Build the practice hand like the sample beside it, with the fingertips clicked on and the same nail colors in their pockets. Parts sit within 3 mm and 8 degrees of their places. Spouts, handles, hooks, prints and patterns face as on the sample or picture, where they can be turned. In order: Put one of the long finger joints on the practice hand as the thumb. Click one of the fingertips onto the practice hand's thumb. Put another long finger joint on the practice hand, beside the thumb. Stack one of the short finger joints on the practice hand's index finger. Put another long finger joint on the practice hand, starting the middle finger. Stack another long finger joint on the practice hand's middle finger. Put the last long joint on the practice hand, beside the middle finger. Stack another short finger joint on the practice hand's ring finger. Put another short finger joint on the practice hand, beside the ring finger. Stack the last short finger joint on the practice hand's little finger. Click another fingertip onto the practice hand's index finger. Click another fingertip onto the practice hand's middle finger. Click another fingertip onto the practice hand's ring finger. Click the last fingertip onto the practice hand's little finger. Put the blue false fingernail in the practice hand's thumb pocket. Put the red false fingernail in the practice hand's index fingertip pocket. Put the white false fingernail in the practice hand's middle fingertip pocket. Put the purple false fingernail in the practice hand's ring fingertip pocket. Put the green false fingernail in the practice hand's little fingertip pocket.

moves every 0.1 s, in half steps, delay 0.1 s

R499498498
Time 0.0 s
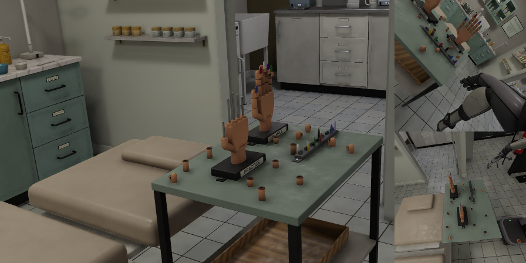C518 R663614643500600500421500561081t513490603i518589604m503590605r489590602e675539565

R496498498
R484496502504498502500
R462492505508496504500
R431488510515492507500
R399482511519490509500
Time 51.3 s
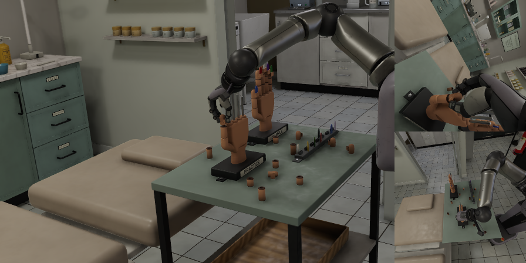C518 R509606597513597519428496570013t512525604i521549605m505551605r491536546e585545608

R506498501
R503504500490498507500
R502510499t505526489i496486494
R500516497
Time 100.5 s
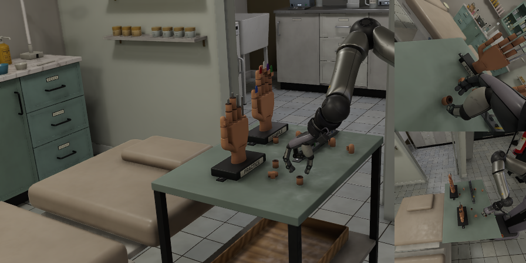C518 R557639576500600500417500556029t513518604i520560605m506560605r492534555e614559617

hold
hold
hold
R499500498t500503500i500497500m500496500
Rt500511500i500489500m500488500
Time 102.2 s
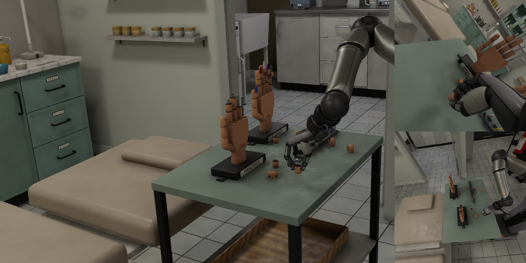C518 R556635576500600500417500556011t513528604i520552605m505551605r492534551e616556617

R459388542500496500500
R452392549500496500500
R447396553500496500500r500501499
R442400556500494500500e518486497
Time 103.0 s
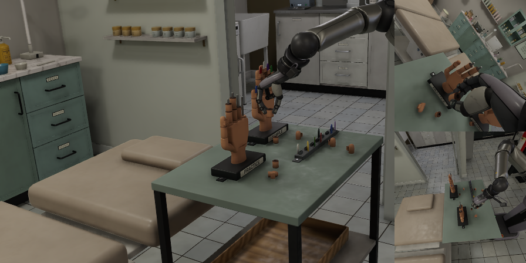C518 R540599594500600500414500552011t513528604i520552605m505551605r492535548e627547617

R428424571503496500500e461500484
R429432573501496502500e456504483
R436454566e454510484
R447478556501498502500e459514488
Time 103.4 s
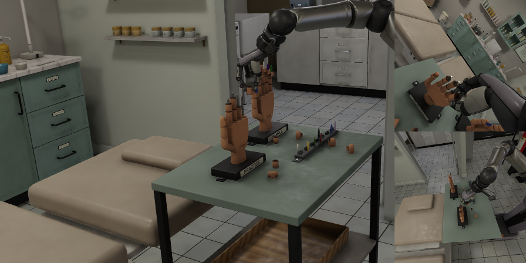C518 R529587605500600500413500550011t512528604i520552605m505551605r492536547e621547614

R466504535
R483522517
R495524504
hold
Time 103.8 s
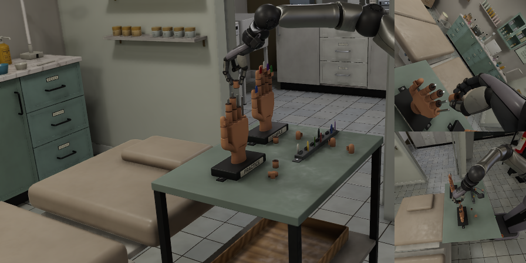C518 R521584614500600500413500549011t512528604i520552605m505551605r492536547e616549613

hold
hold
hold
R503504498499500498500
R503512498
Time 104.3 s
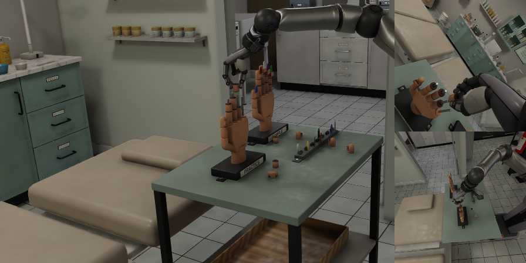C518 R521586614500600500413500549011t512528604i520552605m505551605r492536547e616549613

R503522498
R502530496
R502538496
R500544497
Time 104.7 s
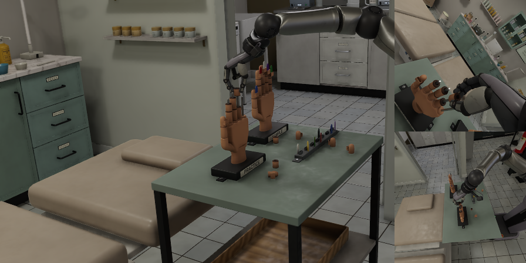C518 R521590614501600500413501549011t512528604i520552605m505551605r492536547e616550614

R500540497
R500534497
Re497512507
R500508497
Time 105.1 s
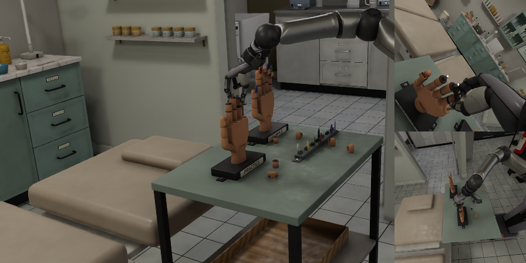C518 R521597614501600500413501548011t512528604i520552605m505551605r492536547e616552615

hold
R500500497
Rt501510497m500494498
hold
hold
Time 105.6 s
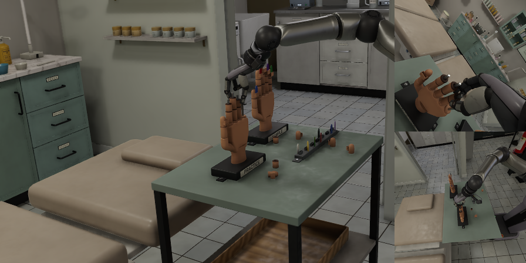C518 R521598614501600500413501548011t512528604i520552605m505551605r492536547e616553616

hold
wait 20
R500498497t501506498i500497499m500496498
Rt500501500i500499500m500499500
R500496497t500499500i500501500m500501500
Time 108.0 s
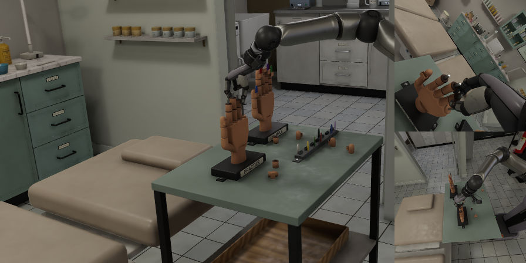C518 R521598614501600500413501548011t512528604i520552605m505551605r492536547e616553616

R500492497t500498500i500503500m500503500
R500478497t500497500i500504500m500504500
R504462495t500494500i500506500m500506500r500500501
R520446493500502500500t500493500i500506500m500507500r500499504
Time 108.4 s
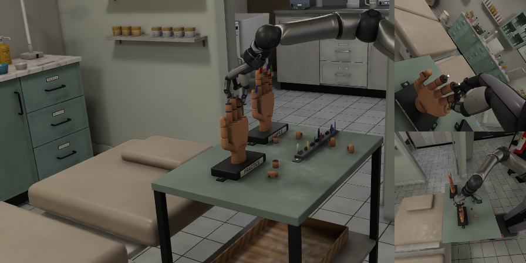C518 R521597614501600500413501548016t512525604i520554605m505554605r492536547e616553616

R542442487r500498505
R570468481500504500500r500498506
R590508477502506499500e576494527
R591554476500508500500r500500503e575510532
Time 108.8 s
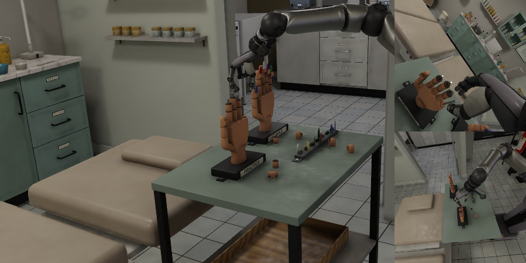C518 R527589613501600500413501549029t512519604i520560605m505560605r492534552e622548616

R581584479500508500500e562524532
R563606482500508500500e544530527
R548616485500506500500r500500501e525534524
R532622489500506500500e505538521
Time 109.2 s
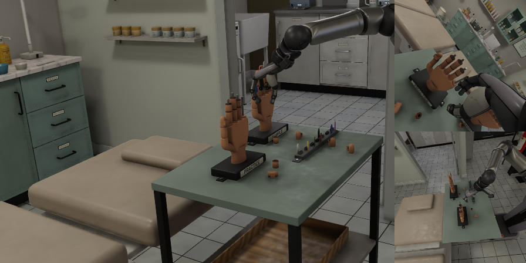C518 R540598610500600500415500553030t512518604i520560605m505561605r492534555e633551621

R519626492e490542517
R509628496e478546514
R502626496e471548511
R500614497e470548509
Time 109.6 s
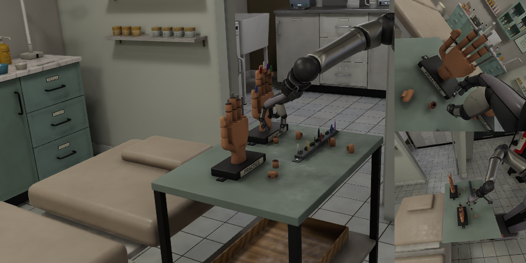C518 R546619608500600500417500556030t512518604i520560605m505561605r492534556e633558624

R500600497e473544507
R500576497e478534504
R500556497e485528503
R500530497
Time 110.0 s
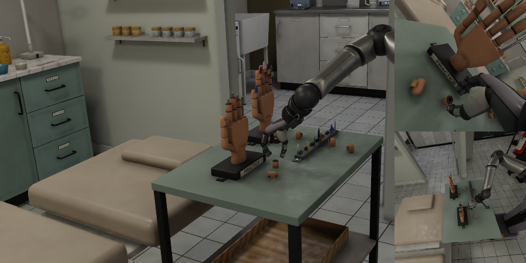C518 R546639608500600500417500556030t512518604i520560605m505561605r492534556e628566626

R502514499
hold
hold
hold
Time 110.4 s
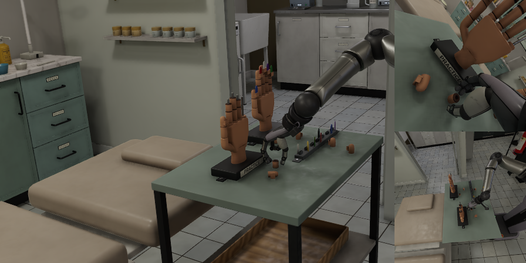C518 R546645608500600500417500556030t512518604i520560605m505561605r492534556e627568626

R499500498t500504500i500497500m500497500
Rt500512500i500489500m500489500
R499502498m500489500
Rt500503500i500496500m500497500
Rt501505498i499499499m500499499r500500499
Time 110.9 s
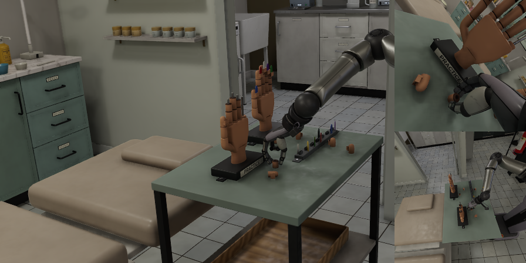C518 R546645608500600500417500556018t512524605i520555605m505555605r492534556e627568626

Rt501510497i499498499m500497498r500500497
Rt502512496i499496499m500495498
R499494498t501510497i499495499
R500476497t501510497i499494498m500494498r500500498
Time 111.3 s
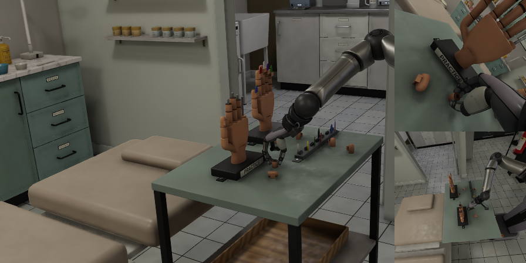C518 R546645608500600500417500556012t513529604i520553605m505553605r492534553e627568626

R499452498i499493498r500500498
R498420497500502500500r500500498
R496394498i499494498r500500498
R491374501502502499500e523448488
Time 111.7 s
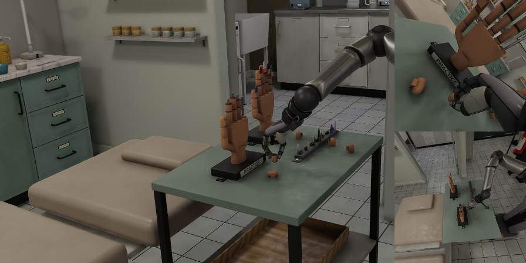C518 R546639609500600500417500556011t513529604i520552605m505552605r492534551e628565626

R487366502502502499500r500500498e519450486
R480366507500504500500e513454483
R473368510500504500500e503454480
R463370514500504500500r500501499e491458477
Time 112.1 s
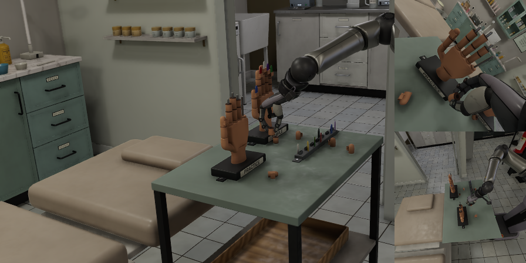C518 R544617609500600500418500557011t513528604i520552605m505552605r492534549e632556623

R456374517e479462474
R444382525500504500500e463468470
R435394530e449474467
R429422531t500510497r500501499e439486470
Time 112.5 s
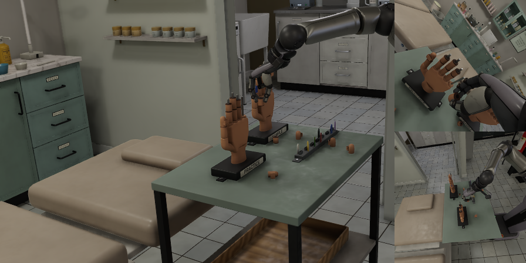C518 R537595613500600500419500559011t513528604i520552605m505552605r492535548e629549619

R431458530e440498474
R452498522e455508486
R474524511e476514498
R492526503
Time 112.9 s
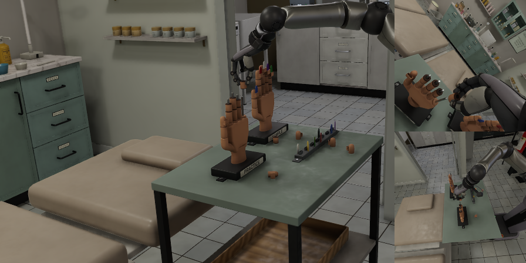C518 R526585618501600500420501560011t512528604i520552605m505552605r492536547e619548614

R500514500501502502500
hold
hold
hold
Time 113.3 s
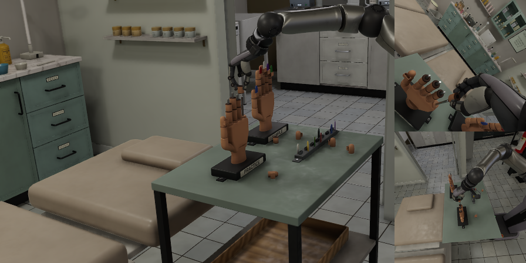C518 R524589619500600500420500560011t512528604i520552605m505552605r492536547e618549615

R502506496
R504514495503500500500
R502522496
R502530496
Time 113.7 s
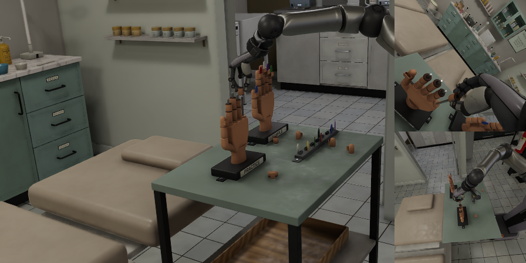C518 R525591619500600501420499560011t512528604i520552605m505552605r492536547e619549615

R500542497
R500554497
R500556497
R500552497
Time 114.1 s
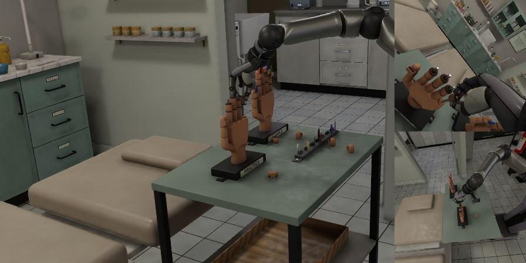C518 R525598619500600501420499560011t512528604i520552605m505552605r492536547e619551616

R500544497e497520510
R500532497
R500518497
Rt502510497i499496499
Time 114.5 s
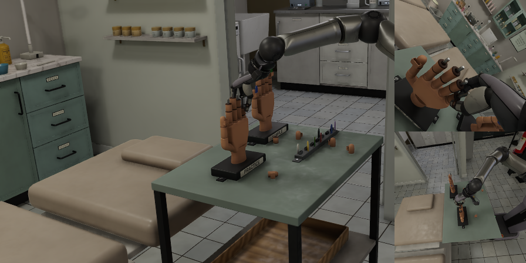C518 R525606619500600501420499560011t512528604i520552605m505552605r492536547e618554617

hold
R500500497
hold
Rt501508498i500496499m499496499
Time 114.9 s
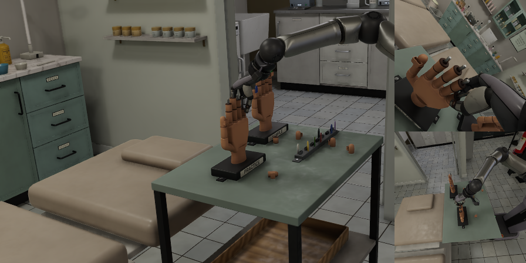C518 R525606619500600501420499560011t512528604i520552605m505552605r492536547e618554618

Rt500503500i500499500m500499500
R500498497t500499500i500501500m500501500
Rt500498500i500502500m501502500
R500494497t500497500i500504500m500504500
R500476497t500496500i500505500m500504500
R500456500t500492500i500507500m500507500r500499504
R507444510500506500500i500504500m500505500r500498505
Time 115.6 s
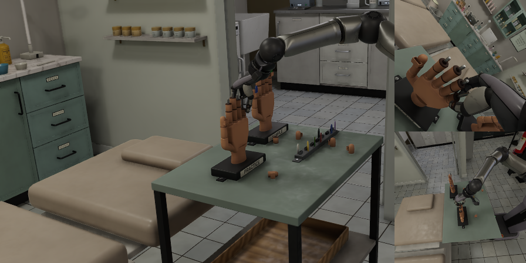C518 R525605619500600501420499560018t512525604i520556605m505556605r492536547e618554617

R519450523500516500500r500498506
R540478552500538500500t501498500r500499505
R558512577500560500500e525500511
R567542593500580500500e517510513
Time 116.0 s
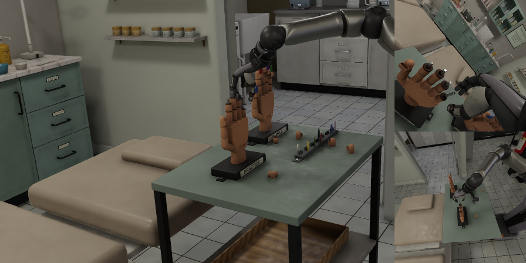C518 R526598621500600501424499565029t512519604i520560605m505560605r492534553e621551617

R569560596500592500500e503516510
R567572593500602500500e486520505
R564576589502606499500e472528503
R560584583502608499500e461540501
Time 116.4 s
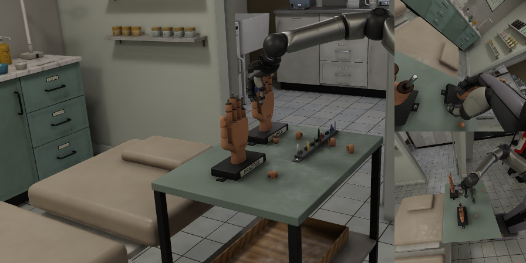C518 R539607639500600500469500595030t513518604i520560605m505561605r492534555e622553619

R557590580502606499500
R553600570502600499500
R546606561503590500500
R534606544503572500500
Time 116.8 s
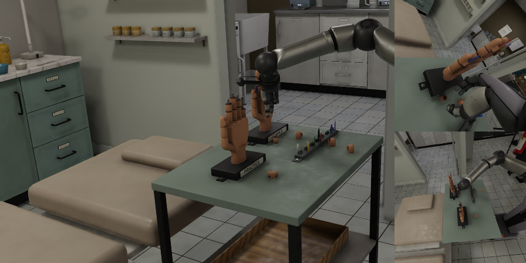C518 R549622654500600500531500595030t513518604i520560605m505561605r492534555e615561619

R523600528503554500500
R512580513500530500500e473564497
R505560504500514500500e483546497
R502534499
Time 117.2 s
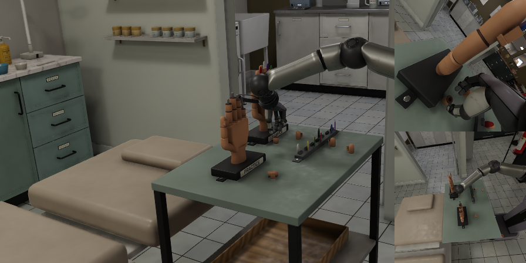C518 R554640660500600500563500578030t513518604i520560605m505561605r492534555e607573618

hold
hold
hold
hold
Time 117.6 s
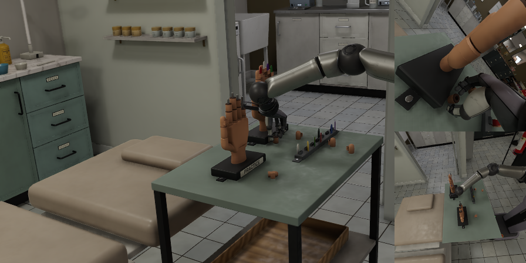C518 R554645661500600500564500577030t513518604i520560605m505561605r492534555e606576617

hold
hold
R499496496
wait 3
R502500499t500504500i500497500m500496500
R502502499t500512500i500489500m500488500
Ri500489500
Rt500503500i500499500m500499500
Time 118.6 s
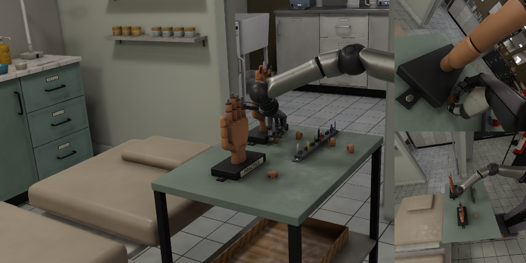C518 R554645661500600500564500577023t513522605i520557605m505557605r492534555e606576617

Rt500507498i499498499m500498498r500500499
Rt501511496i499497498m499496497r500500497
Rt501512496i499495498m499494497
R500494497i499495499m500493498
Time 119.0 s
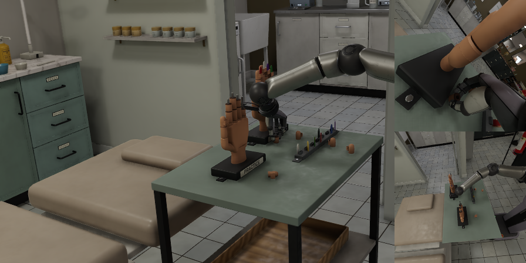C518 R554645661500600500564500577012t513528604i520552605m505553605r492534554e606576617

R500476497t500505499i500497500m500495499r500500498
R499450496500496500500r500500498
R495418489500480500500i500497499r500500498
R489392478500460500500t500508498i499496499m500495498r500500498e543430511
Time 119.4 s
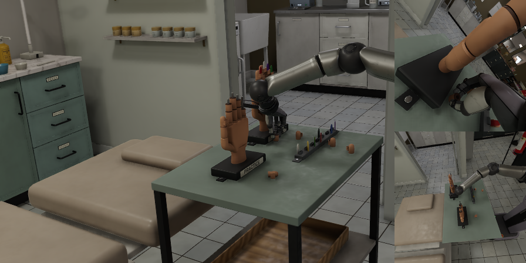C518 R554642661500600500564500577012t513528604i520551605m505553605r492534551e607574618

R479378464500438500500e554422510
R469376451500422500500t500509497m500495498r500501498e559424507
R460382440500410500500t500510497m500494498e557430501
R454386432500402500500t500512496i500495498e554440500
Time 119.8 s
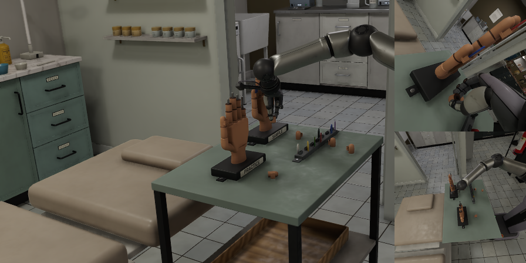C518 R551623656500600500537500593011t513528604i519551605m505552605r492534549e615562619

R449392426500396500500m500493497r500501499e550450498
R444396419500394500500t500510497i499496499m500494498e543462498
R442402416500394500500t501508498i499497499e530474498
R440408413500398500500r499501499e516482496
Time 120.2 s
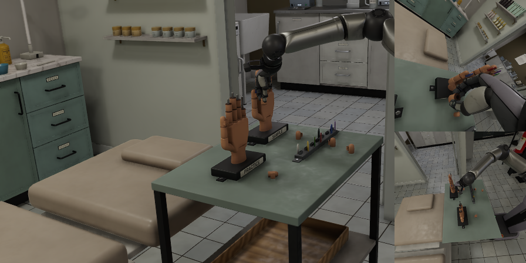C518 R544606646500600500486500599011t512528604i520550605m506552605r492535548e623552619

R437414410500404500500t501509498e500488493
R435422406500412500500t501511497
R437442412500428500500t501510497
R445468424500448500500t500508497i500497499m499495498
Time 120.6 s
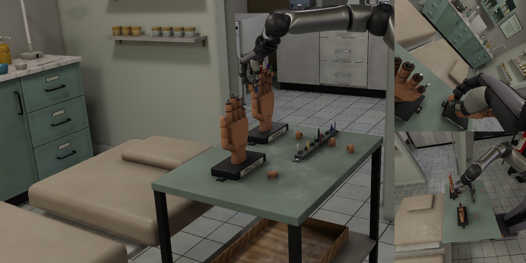C518 R532589629500600500428500569011t513528605i520551605m506552605r491536547e624549618

R464500447500468500500
R482522471498484501500
R496524491
R500516497498498501500
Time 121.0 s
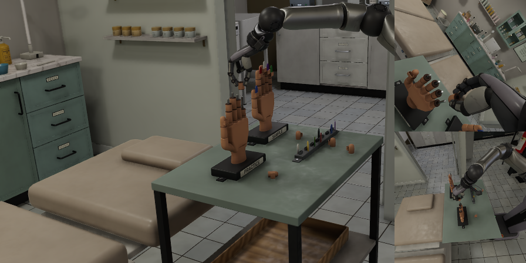C518 R524587619500600501413500549011t513528604i520551605m505552605r491536547e620549616

hold
R500500497
hold
hold
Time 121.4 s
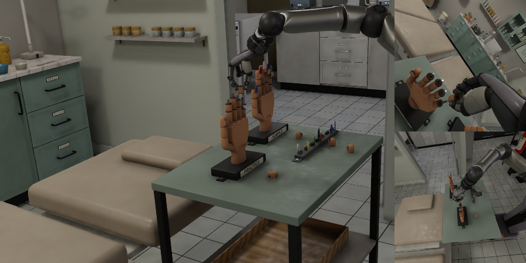C518 R524589619500600500412500548011t513528604i520551605m505552605r491536547e620550616

R500506497503500500500
R500512497504500502500
R502522496
R502530496e501514509
R500540497e500518510
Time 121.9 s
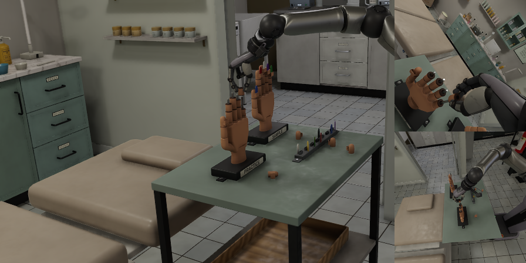C518 R524591619499600501412499548011t513528604i520551605m505552605r491536547e620550616

R500544497e497518510
R500540497e497514507
R500532497e499512506
R500518497
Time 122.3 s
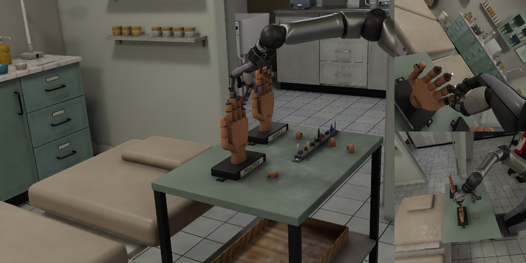C518 R524597619499600501412499548011t513527604i520550605m505552605r491536547e620553618

R500508497
hold
hold
hold
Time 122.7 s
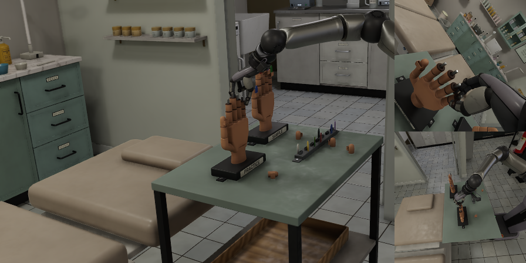C518 R524601619499600501412498548011t513527604i520550605m505552605r491536547e620554618

hold
R500500497
R499502498
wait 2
Rt501510497i499497499
Rt501511497i499496499m500494497
Rt501512497m500493497
R500500497t500506499i500498500m500497499
